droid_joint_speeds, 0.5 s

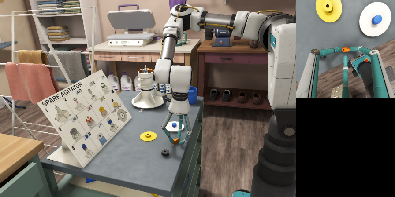R joints 106 12 -119 109 -94 64 66, 396 37 19, 8 -4 -100, -86 -50 -5, 27, tips 0 -20 200, 18 11 200, -16 9 199. Torso joints 284. Base. Camera 214 843 586, 32 -86 -41, -95 -32 -7

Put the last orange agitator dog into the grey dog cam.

[0.00, 0.00, 0.00, 0.00, 0.00, 0.00, 0.00, 0.88, 0.000, 0.002, 0.000, 0.002, -0.001, 0.001, 0.016, -0.008, 0.001, 0.000, 0.000, 0.000, 0.000]
